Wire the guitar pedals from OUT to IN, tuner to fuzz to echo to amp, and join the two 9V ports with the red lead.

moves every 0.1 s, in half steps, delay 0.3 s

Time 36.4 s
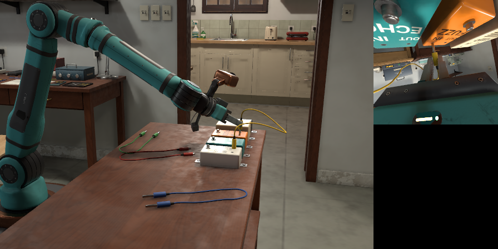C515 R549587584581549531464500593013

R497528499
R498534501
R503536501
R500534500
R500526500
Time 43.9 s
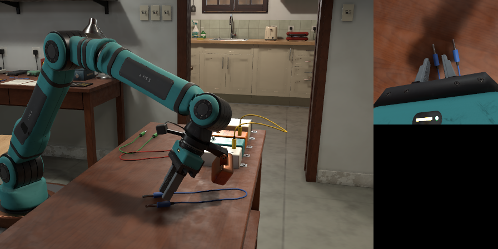C515 R488603470452587488475500597031

R499508503
R498502501
hold
R500498500500500500469
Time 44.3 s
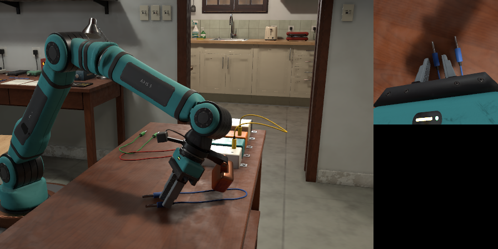C515 R488607470452587488475500597031

hold
hold
hold
hold
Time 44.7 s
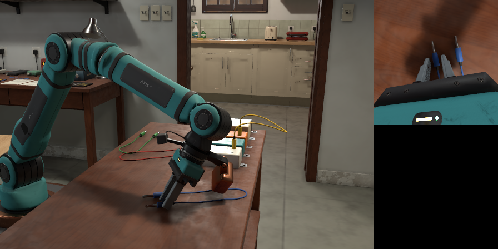C515 R488608470452587488475500597013

hold
R498482501
R499464503
R498430507500500496500
R499406513503500490500
R498390533504500481500
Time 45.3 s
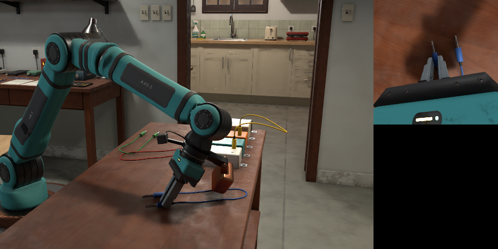C515 R488607470452587488475500597012

R498394556506498472500
R499412582509498467500
R500430601509498462500
R502448611511498462500
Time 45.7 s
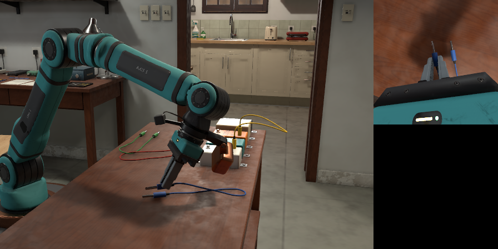C515 R488592473458590489475500597012

R500462618512496459500
R502472621512496459500
R501480624512496459500
R501486626513498461500
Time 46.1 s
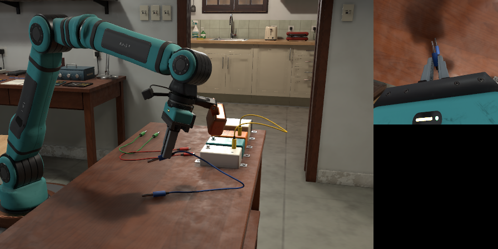C515 R488580490478597494473500596012

R501488626513498461500
R501490626513498461500
R501490626512496459500
R501490626512496459500
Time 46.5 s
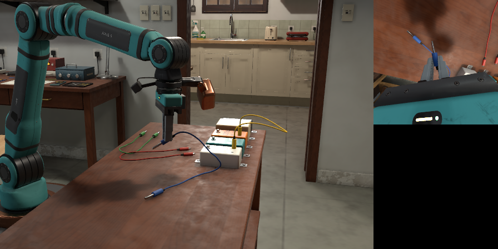C515 R488577509499600499471500596012

R503490625515496460500
R508490626515498460500
R511492624515498460500
R522490624515496460500
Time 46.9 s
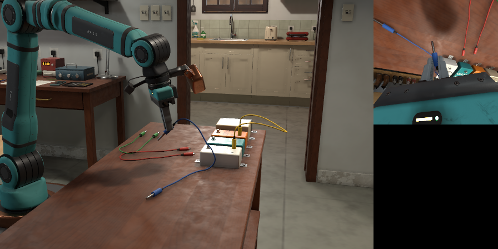C515 R489575533526596507470501595012

R534490617515496460500
R560492601515496460500
R583494575515498460500
R603496533515498460500
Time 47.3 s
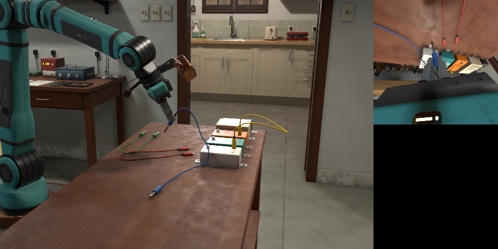C515 R491574554547587516468500595012

R613498497515496460500
R615504471513496461500
R614508462513496463500
R616514466510498466500
